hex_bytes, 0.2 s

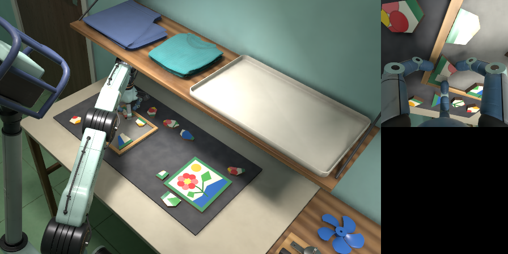R -194 1142 1273, 0 100 0, -73 0 -68, 46, tips 0 -31 133, 27 16 133, -27 16 133. Base. Camera 1178, 5 69 72, 100 -7 0

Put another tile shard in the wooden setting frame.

8267E87B1800800800A5D8008008007F17FF800800800800800800800
